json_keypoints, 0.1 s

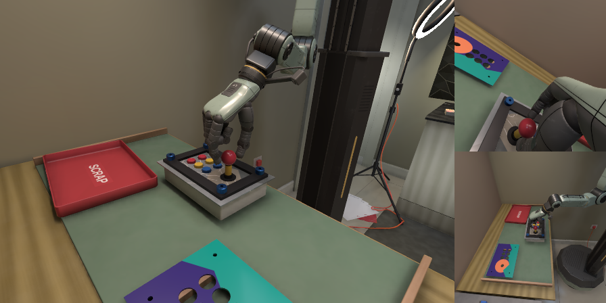R 457 362 925, 0 0 -100, 96 29 0, 23, tips 20 27 148, 20 86 150, 8 52 89, -13 48 79. Base. Camera 608 860 1166, -26 -87 -41, -96 27 3
{"arm": {"points": [457.3, 361.1, 1045.4, 436.2, 355.3, 925.4, 477.5, 367.9, 925.3], "thumb": [19.6, 26.6, 148.4], "index": [19.5, 86.0, 150.0], "middle": [8.0, 51.8, 89.5], "ring": [-13.2, 48.4, 79.4]}, "base": [0.0, 0.0, 0.000]}

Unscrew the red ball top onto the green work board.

{"arm": {"points": [457.6, 361.9, 1045.3, 435.1, 360.8, 925.4, 478.6, 362.3, 925.1], "thumb": [20.0, 26.1, 148.4], "index": [19.2, 85.7, 149.9], "middle": [7.9, 52.1, 89.8], "ring": [-13.2, 48.4, 79.5]}}
